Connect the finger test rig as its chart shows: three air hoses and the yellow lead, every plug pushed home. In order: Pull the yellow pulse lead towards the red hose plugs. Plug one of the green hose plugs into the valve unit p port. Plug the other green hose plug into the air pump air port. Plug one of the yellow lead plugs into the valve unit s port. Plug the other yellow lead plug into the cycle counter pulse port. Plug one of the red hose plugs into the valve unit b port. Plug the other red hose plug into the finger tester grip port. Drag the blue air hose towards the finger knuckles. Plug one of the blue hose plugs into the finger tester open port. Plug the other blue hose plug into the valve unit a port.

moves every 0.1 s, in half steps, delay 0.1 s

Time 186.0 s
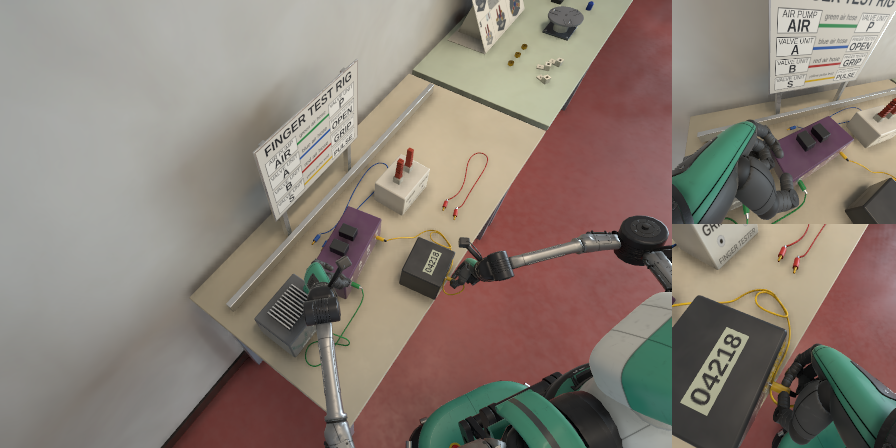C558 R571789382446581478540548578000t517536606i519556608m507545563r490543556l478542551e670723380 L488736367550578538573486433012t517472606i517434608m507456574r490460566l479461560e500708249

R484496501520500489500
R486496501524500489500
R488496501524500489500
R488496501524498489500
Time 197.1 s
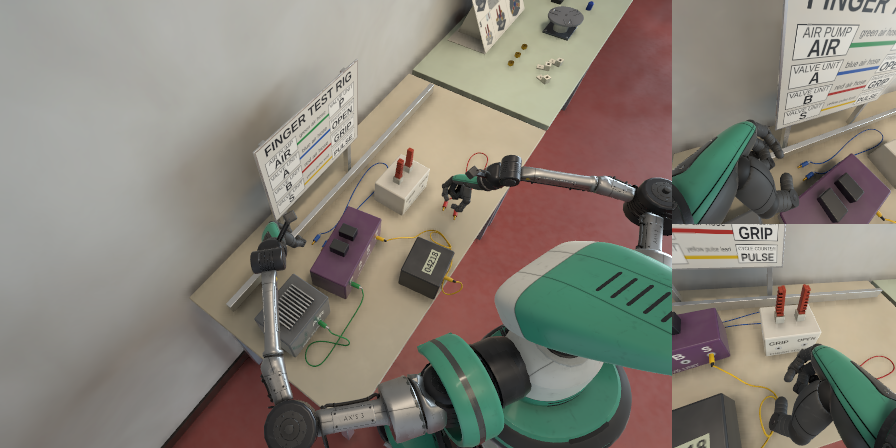C558 R567755432467587465465523591011t517528606i517566608m506543574r490540566l478539559e674708398 L457736398551578536571485431012t517472606i517434608m507456574r490460566l479461560e465708279

B522513497
B515509498
B508504499
hold
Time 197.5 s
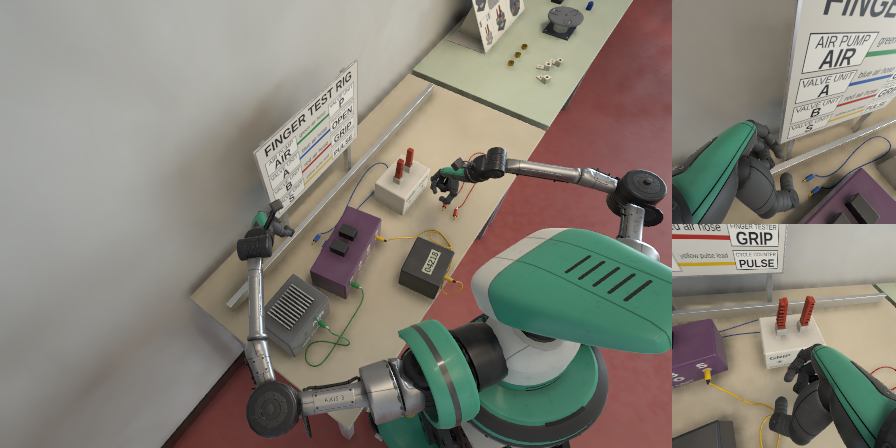C558 R561756437466587465465523591011t517528606i517566608m506543574r490540566l478539559e669708403 L452737404551578536570485430012t517472606i517434608m507456574r490460566l479461560e459708285

hold
hold
hold
hold
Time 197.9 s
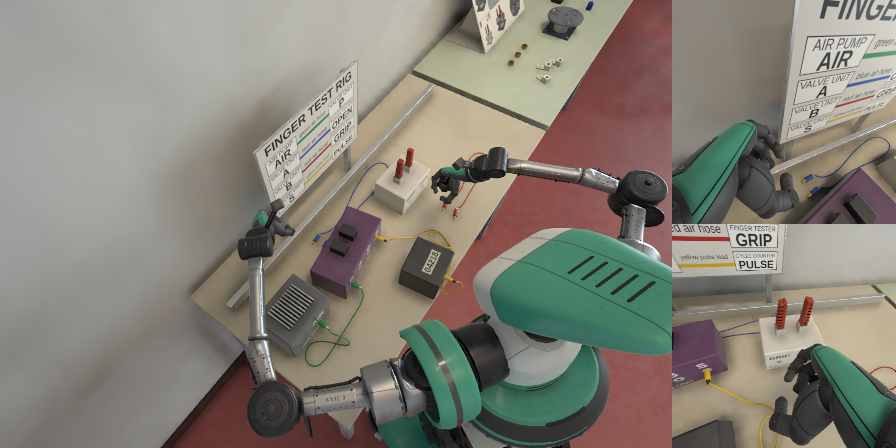C558 R562755437466587465465523591011t517528606i517566608m506543574r490540566l478539559e669708403 L453736403551578536570486430012t517472606i517434608m507456574r490460566l479461560e459708285

hold
hold
hold
hold
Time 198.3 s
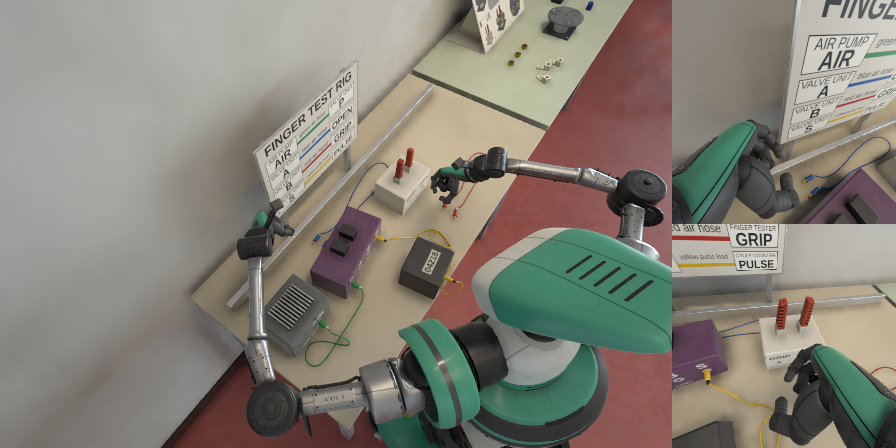C558 R562755437466587465465523591011t517528606i517566608m506543574r490540566l478539559e669708403 L452736404551578536570486430012t517472606i517434608m507456574r490460566l479461560e459708285

R500500500498502500500
R500498502494508501500
R500496502491512504500
R499496504489516505500
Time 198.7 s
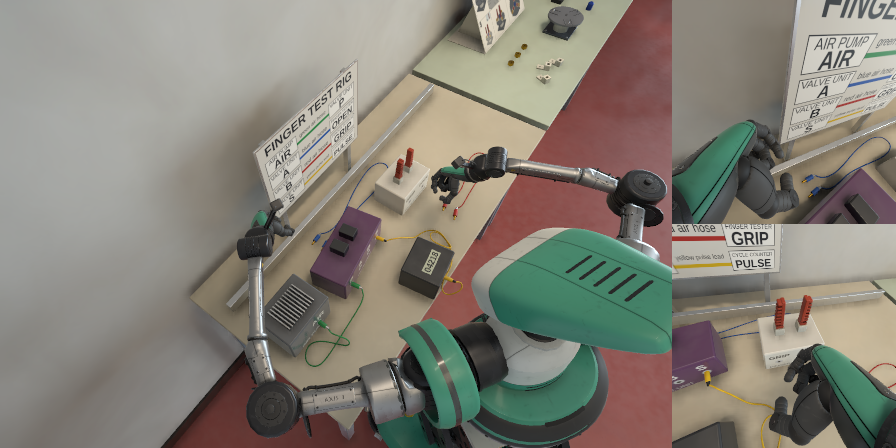C558 R562755437463586464469526592011t517528606i517566608m506543574r490540566l478539559e669708403 L452736404551578536570486430012t517472606i517434608m507456574r490460566l479461560e459708285

R499496504485522505500e500492500
R499494506481528508500
R500492508477532509500
R500494510475536509500e500490500
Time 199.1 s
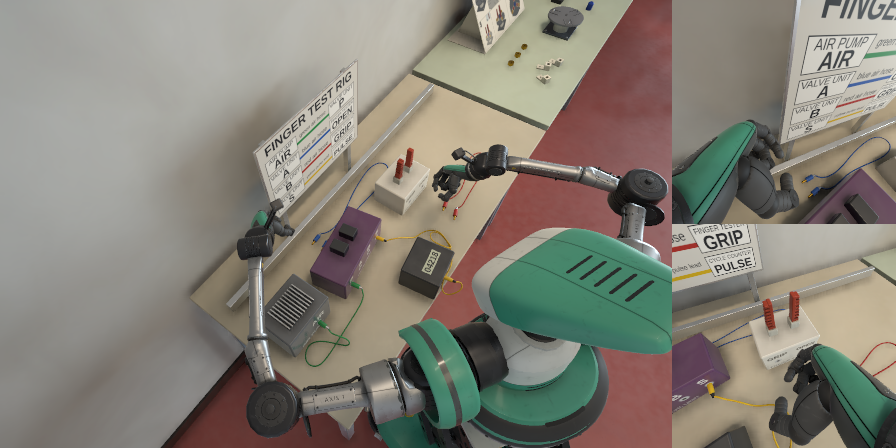C558 R562754438454580462483534592011t517528606i517566608m506543574r490540566l478539559e669707403 L452736404551578536570486430012t517472606i517434608m507456574r490460566l479461560e459708285

R501492512472542510500e500486500
R501490514470546511500e500486500
R503492516466550512500e498490500
R502488520464556512500e498488500
